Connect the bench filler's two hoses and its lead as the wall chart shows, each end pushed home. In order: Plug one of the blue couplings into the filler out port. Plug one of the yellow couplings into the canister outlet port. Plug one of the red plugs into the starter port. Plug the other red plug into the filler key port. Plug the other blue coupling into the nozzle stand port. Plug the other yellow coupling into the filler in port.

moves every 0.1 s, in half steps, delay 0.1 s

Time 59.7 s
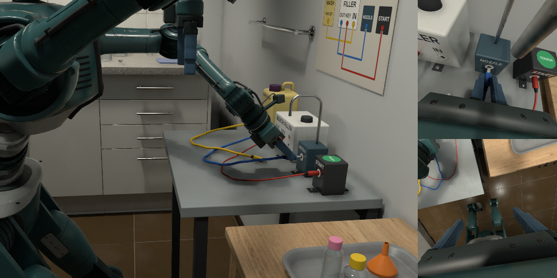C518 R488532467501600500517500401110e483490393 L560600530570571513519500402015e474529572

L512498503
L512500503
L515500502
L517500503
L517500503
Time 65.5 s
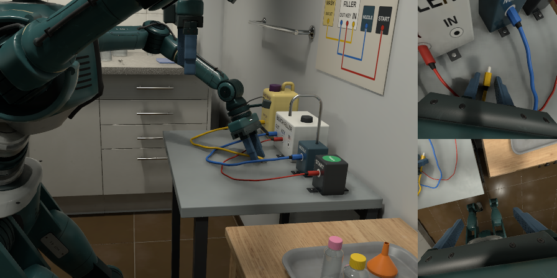C518 R488532467501600500517500401110e483490393 L540610551541588475450499414028e457528594

hold
hold
hold
L500490500
L500472500500498500500e496480502
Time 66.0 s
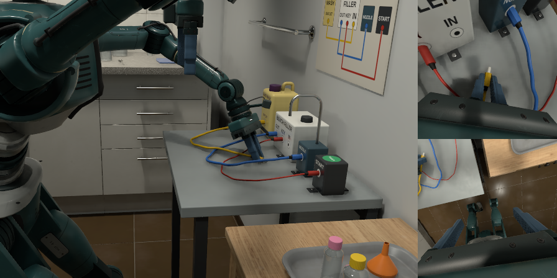C518 R488532467501600500517500401110e483490393 L540610551541588475450499414014e457528594

L504458500501488498500e497464501
L511454504499470497500
L517466507498454496500
L518484508499446495500
L519494507501444494500e516500484
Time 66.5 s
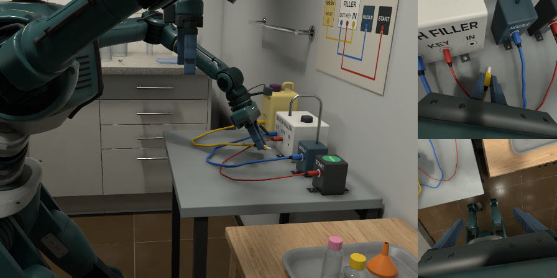C518 R488532467501600500517500401110e483490393 L542601552548586485472499404014e457521594

L518498508501446494500
L520500509499450495500
L523500508499458495500
L524502507499470497500
L525504505
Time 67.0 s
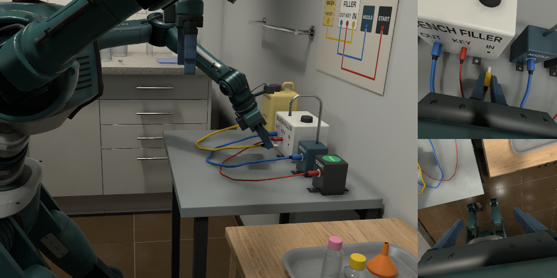C518 R488532467501600500517500401110e483490393 L548600554554584508515500401014e462522589

L521502503500496500500
L514502504
L506502501
hold
hold
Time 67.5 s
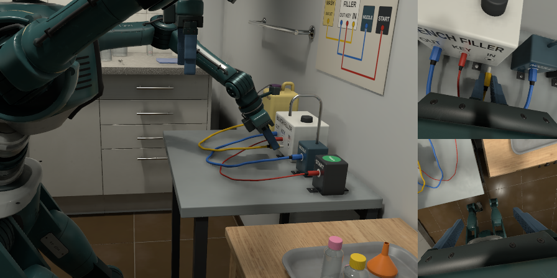C518 R488532467501600500517500401110e483490393 L552601554554584510519500402014e464524586

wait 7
L502498501501498498500
L502496504
L506496506500498496500
L510496506500498496500
L510498506500498496500
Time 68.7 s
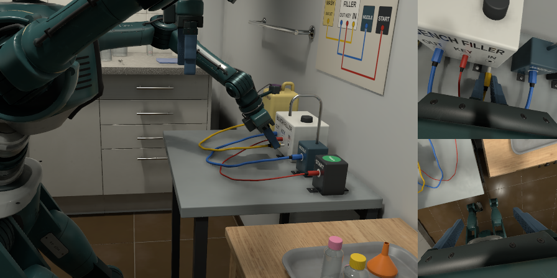C518 R488532467501600500516500401110e483490393 L552601555555583511520500402014e464524586

L511498504
L512498503
L513498501
L511500502
L511500502
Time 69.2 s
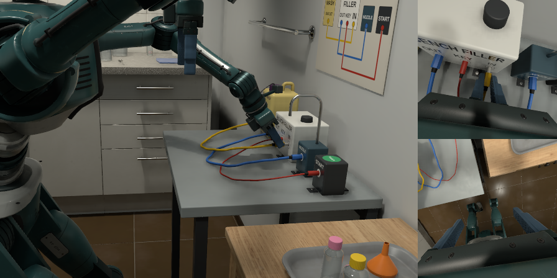C518 R488532467501600500516500401110e483490393 L556600556556582512521500402014e465524585

L513500501
L515498502
L517498503
L519498504
L519498504e509500489
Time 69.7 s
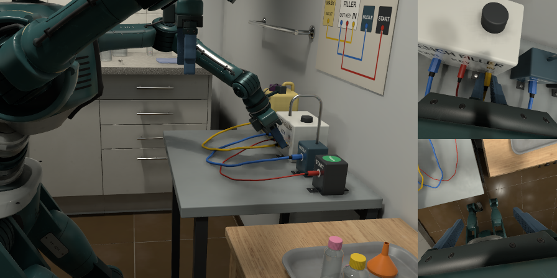C518 R487532467501600500517500401110e483490393 L557600557555582511520500402014e466525583

L520498505e509498489
L520498505
L520498505
L519498504
L523498504
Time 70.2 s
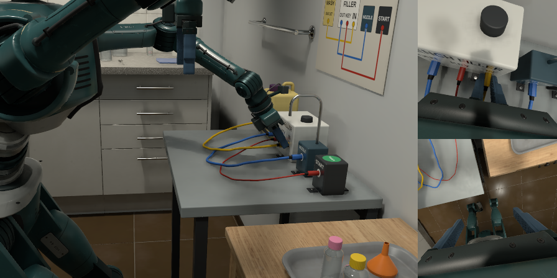C518 R487532467501600500517500401110e483490393 L559601557555583511520500402014e467525582

L525498505
L503504499500500500500
L503500499500500496500
hold
L504500500
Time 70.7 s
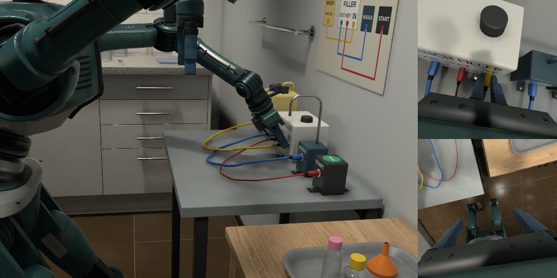C518 R488532467501600500516500401110e483490393 L559601557555583511520500402014e467525582

hold
hold
L503498499499498497500
L501498498
hold
hold
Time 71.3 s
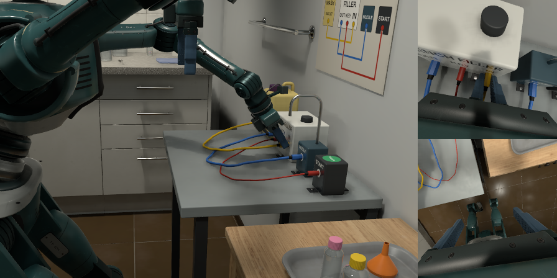C518 R488532467501600500516500401110e483490393 L559601557556582512521500402014e467525582

L500498500501500498519
hold
hold
hold
hold
L500500500
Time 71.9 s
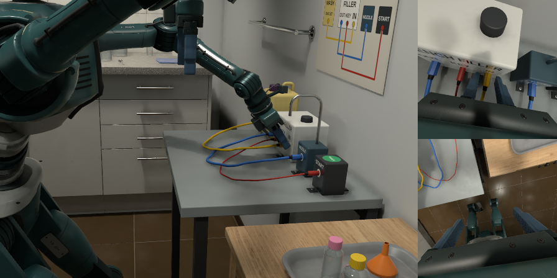C518 R488532467501600500516500401110e483490393 L559600557556582512521500402033e467525583

L494492499
L483476497
L466458494
L448448491
L432446486e464456535
L421448485
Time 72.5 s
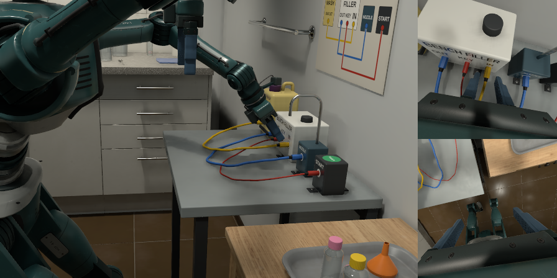C518 R488532467501600500517500401110e483490393 L552593556557582512521500402033e463520588

L416456486
L416464486
L422468487e462478526
L434472487e467480521
L449480492e475486516
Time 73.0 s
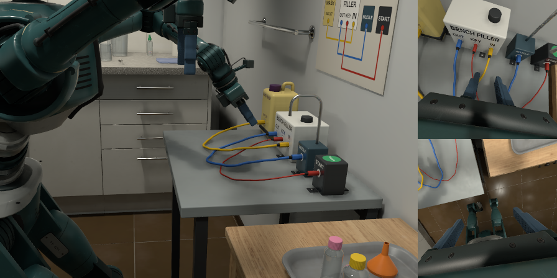C518 R488532467501600500517500401110e483490393 L532581552557581512520500402033e451512597

L464488495
L476492498
L486496496
L494498499
hold
